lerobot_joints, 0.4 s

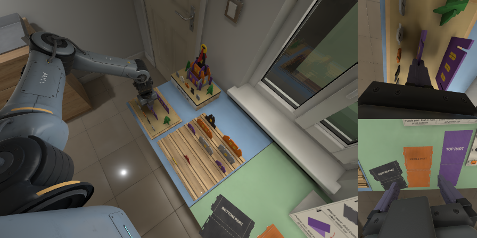R joints -35 129 8 125 -46 9 143, 371 -385 254, 0 0 -100, 0 -100 0, 94. L joints 84 69 -123 88 -51 -1 10, 400 510 69, 0 0 -100, 99 -15 0, 3. Torso joints 549. Base. Head 47 63. Camera 203 47 837, 31 34 -89, 74 -68 0
{"right_j1.pos": -34.7, "right_j2.pos": 128.8, "right_j3.pos": 8.5, "right_j4.pos": 124.7, "right_j5.pos": -46.4, "right_j6.pos": 9.1, "right_j7.pos": 143.5, "right_grip.pos": 100, "left_j1.pos": 83.9, "left_j2.pos": 69.3, "left_j3.pos": -123.2, "left_j4.pos": 87.6, "left_j5.pos": -50.9, "left_j6.pos": -0.7, "left_j7.pos": 9.9, "left_grip.pos": 3, "t1.pos": 548.9, "forward.pos": 0.0, "left.pos": 0.0, "turn_left.pos": 0.0, "pan.pos": 47.5, "tilt.pos": 62.9}

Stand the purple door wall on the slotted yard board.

{"right_j1.pos": -34.6, "right_j2.pos": 128.9, "right_j3.pos": 8.5, "right_j4.pos": 124.7, "right_j5.pos": -46.4, "right_j6.pos": 9.1, "right_j7.pos": 143.5, "right_grip.pos": 100, "left_j1.pos": 83.8, "left_j2.pos": 69.3, "left_j3.pos": -123.3, "left_j4.pos": 87.6, "left_j5.pos": -50.9, "left_j6.pos": -0.7, "left_j7.pos": 9.9, "left_grip.pos": 31, "t1.pos": 548.8, "forward.pos": 0.0, "left.pos": 0.0, "turn_left.pos": 0.0, "pan.pos": 47.4, "tilt.pos": 62.9}
